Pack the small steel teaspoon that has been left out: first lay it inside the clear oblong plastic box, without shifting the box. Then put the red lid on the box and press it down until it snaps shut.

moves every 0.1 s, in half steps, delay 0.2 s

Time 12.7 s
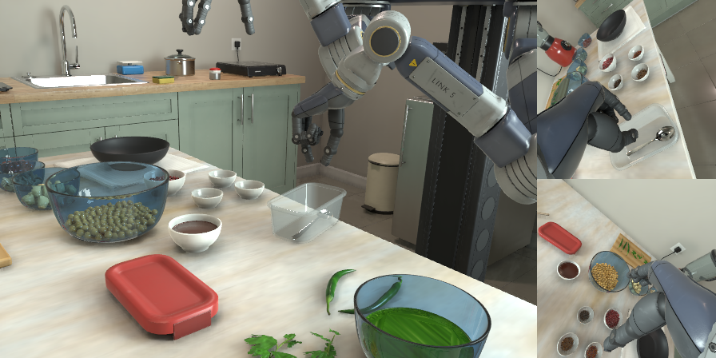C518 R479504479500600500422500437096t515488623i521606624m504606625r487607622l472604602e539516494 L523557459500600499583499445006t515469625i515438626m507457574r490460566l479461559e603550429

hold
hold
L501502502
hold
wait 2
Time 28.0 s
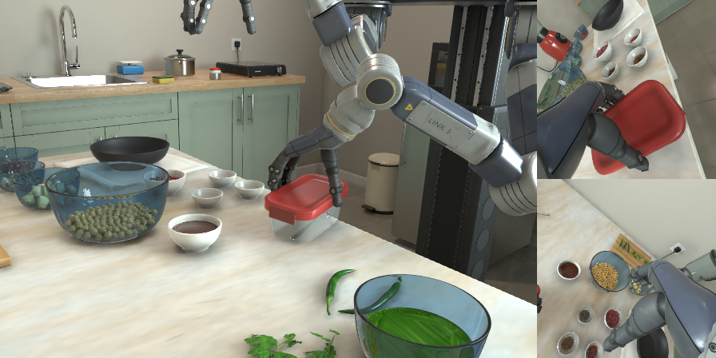C518 R480504479500600500422500437096t515488623i521606624m504606625r487607622l472604602e539516494 L519573455498600500583501445094t515511623i521402625m504402625r487402621l472407608e606560437

L501518502
L501508502
L501502502
L502498504
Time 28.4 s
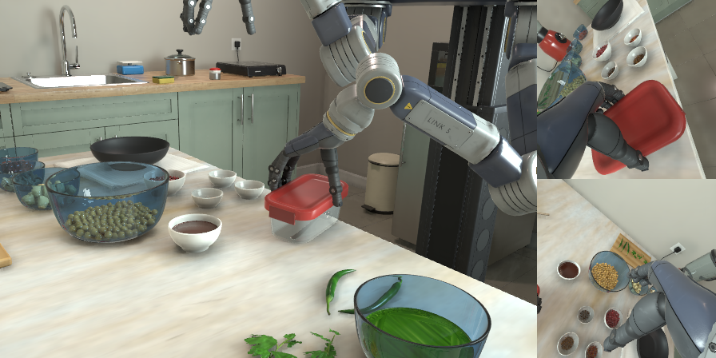C518 R480504479500600500422500437096t515488623i521606624m504606625r487607622l472604602e539516494 L519572455499600500583500445094t515510624i521402625m504402625r487402621l472407608e606560437

L502498504
hold
hold
hold
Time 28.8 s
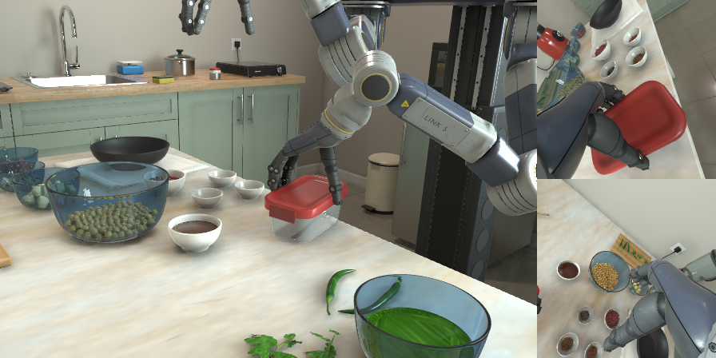C518 R479504479500600500422500437096t515488623i521606624m504606625r487607622l472604602e539516494 L519572455501600499583499445093t516510624i521402625m504401625r487401621l472407608e605559437

L501502502497500499500
L502506504496500500500
L502508504496500500500
L501508502t499449500i499530500m500516500
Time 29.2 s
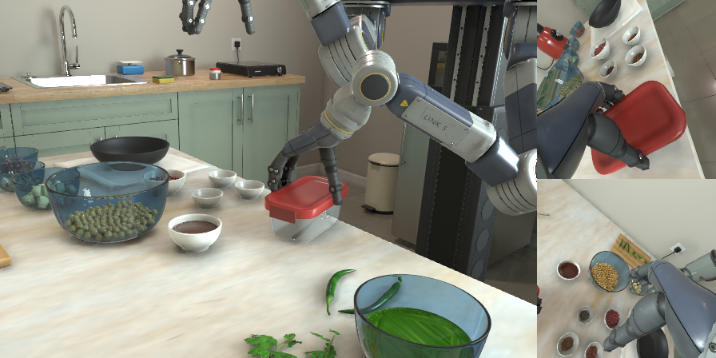C518 R479504479500600500422500437096t515488623i521606624m504606625r487607622l472604602e539516494 L519573455502600498583497445093t516510624i521402625m504401625r487401621l472407608e605559437

L501512502
L501516502
L501518502
L501518502
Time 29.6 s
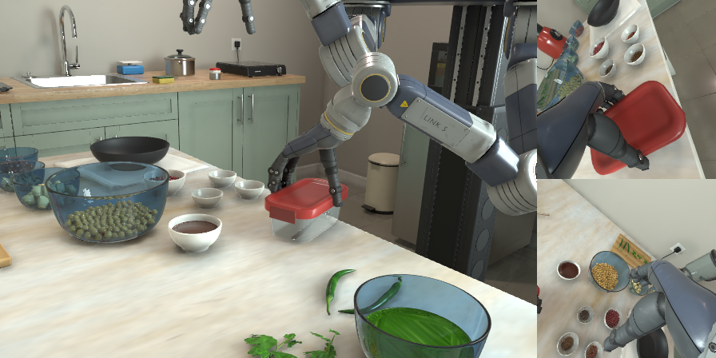C518 R480504479500600500422500437096t515488623i521606624m504606625r487607622l472604602e539516494 L519573455501600496583497445093t515510624i521402625m504401625r487401621l472407608e605559437

L501520502
L501522502t502448501
hold
hold
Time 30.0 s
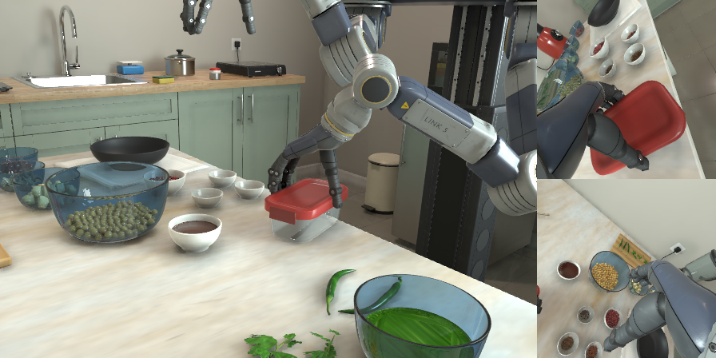C518 R480504479500600500422500437096t515488623i521606624m504606625r487607622l472604602e539516494 L519574455500600496583498445094t515510624i521402625m504401625r487401621l472407608e605560437

L501514502
L501508502t501461503i500522501m500512500r501506501l500502501e503496496
L501504502t500487503i500507501m500504500r500502500l500500501
L503500501t500501500i500499500m500499500r500499500l500499500
L503498501t499502499i500498500m500498500r500498500l500497499
